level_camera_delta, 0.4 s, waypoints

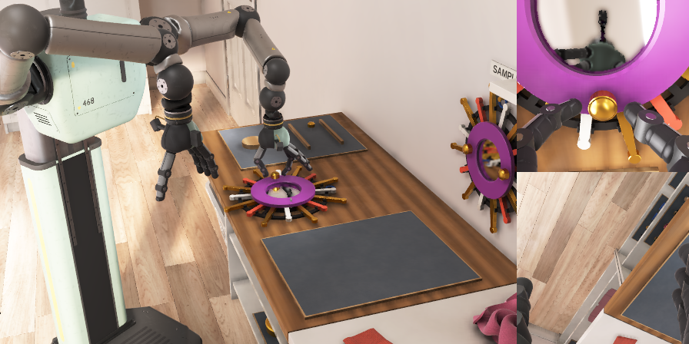R -194 671 1358, 0 100 0, 63 0 77, 126, tips 0 -75 145, 23 74 147, 0 74 147, -23 74 147. L 12 889 1845, 0 100 -1, -99 0 -11, 38, tips 0 29 145, 23 -102 129, 0 -27 147, -23 -102 129. Base. Camera 939, -2 43 90, 100 4 0

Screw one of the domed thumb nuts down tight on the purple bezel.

R500500500500500500500 L500501500500499499492t500495500m500505500r500500500 B500500500
